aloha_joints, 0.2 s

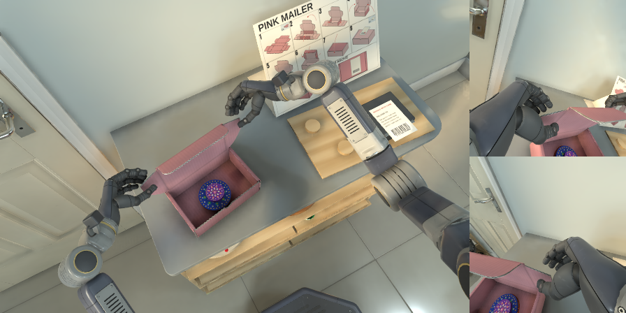R joints 16 53 -27 66 60 -71 18, 644 -47 177, -13 70 -70, 98 18 0, 30, tips 15 24 124, 21 69 126, 4 69 125, -12 70 122, -28 72 109. L joints 53 37 -40 82 78 -64 21, 593 223 167, 16 -89 -43, -98 -18 1, 30, tips 15 -24 124, 21 -69 125, 4 -69 125, -12 -70 122, -28 -71 109. Torso joints 550. Base. Camera 189 149 915, 43 -17 -89, -46 -88 -6
[0.919, 0.650, -0.693, 1.436, 1.356, -1.112, 0.369, 0.31, 0.015, -0.024, 0.124, 0.021, -0.069, 0.125, 0.004, -0.069, 0.125, -0.012, -0.070, 0.122, -0.028, -0.071, 0.109, 0.276, 0.923, -0.464, 1.154, 1.039, -1.240, 0.317, 0.31, 0.015, 0.024, 0.124, 0.021, 0.069, 0.126, 0.004, 0.069, 0.125, -0.012, 0.070, 0.122, -0.028, 0.072, 0.109, 0.550, 0.000, 0.000, 0.000]

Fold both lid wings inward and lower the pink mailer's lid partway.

[0.908, 0.733, -0.764, 1.508, 1.152, -1.164, 0.481, 0.31, 0.015, -0.024, 0.124, 0.021, -0.070, 0.125, 0.004, -0.069, 0.125, -0.012, -0.070, 0.122, -0.028, -0.071, 0.109, 0.248, 0.889, -0.477, 1.160, 1.011, -1.196, 0.324, 0.31, 0.015, 0.024, 0.125, 0.021, 0.069, 0.126, 0.005, 0.070, 0.125, -0.012, 0.070, 0.122, -0.028, 0.072, 0.109, 0.550, 0.000, 0.000, 0.000]
